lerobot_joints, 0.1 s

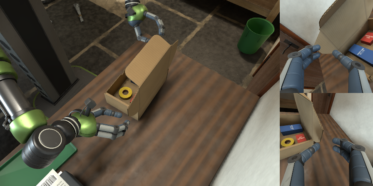R joints 18 21 57 49 -102 -22, 621 -195 168, 57 68 -47, 82 -46 33, 32, tips 0 -25 146, 12 24 146, -12 24 146. L joints 8 -14 99 46 -65 -11, 542 158 191, 92 -27 -29, -39 -62 -68, 31, tips 0 25 146, 12 -24 147, -12 -23 146. Torso joints 783. Base. Camera 799 -376 745, -27 44 -86, 85 53 1
{"right_j1.pos": 18.4, "right_j2.pos": 21.0, "right_j3.pos": 56.7, "right_j4.pos": 49.4, "right_j5.pos": -102.5, "right_j6.pos": -21.5, "right_grip.pos": 26, "right_thumb_x.pos": 0.0, "right_thumb_y.pos": -25.4, "right_thumb_z.pos": 145.6, "right_index_x.pos": 11.5, "right_index_y.pos": 23.9, "right_index_z.pos": 146.2, "right_middle_x.pos": -11.5, "right_middle_y.pos": 23.9, "right_middle_z.pos": 146.3, "left_j1.pos": 8.3, "left_j2.pos": -13.7, "left_j3.pos": 98.8, "left_j4.pos": 46.4, "left_j5.pos": -65.5, "left_j6.pos": -10.5, "left_grip.pos": 25, "left_thumb_x.pos": 0.0, "left_thumb_y.pos": 24.7, "left_thumb_z.pos": 145.5, "left_index_x.pos": 11.5, "left_index_y.pos": -23.8, "left_index_z.pos": 146.5, "left_middle_x.pos": -11.5, "left_middle_y.pos": -23.4, "left_middle_z.pos": 146.3, "t1.pos": 782.7, "forward.pos": 0.0, "left.pos": 0.0, "turn_left.pos": 0.0}

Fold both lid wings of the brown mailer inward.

{"right_j1.pos": 18.4, "right_j2.pos": 20.9, "right_j3.pos": 56.7, "right_j4.pos": 49.4, "right_j5.pos": -102.5, "right_j6.pos": -21.5, "right_grip.pos": 25, "right_thumb_x.pos": 0.0, "right_thumb_y.pos": -25.5, "right_thumb_z.pos": 145.5, "right_index_x.pos": 11.5, "right_index_y.pos": 23.8, "right_index_z.pos": 146.3, "right_middle_x.pos": -11.5, "right_middle_y.pos": 23.8, "right_middle_z.pos": 146.3, "left_j1.pos": 16.3, "left_j2.pos": -2.0, "left_j3.pos": 88.4, "left_j4.pos": 49.4, "left_j5.pos": -85.5, "left_j6.pos": -14.9, "left_grip.pos": 25, "left_thumb_x.pos": 0.0, "left_thumb_y.pos": 24.2, "left_thumb_z.pos": 145.6, "left_index_x.pos": 11.5, "left_index_y.pos": -23.1, "left_index_z.pos": 146.8, "left_middle_x.pos": -11.5, "left_middle_y.pos": -23.4, "left_middle_z.pos": 146.4, "t1.pos": 782.7, "forward.pos": 0.0, "left.pos": 0.1, "turn_left.pos": 0.0}
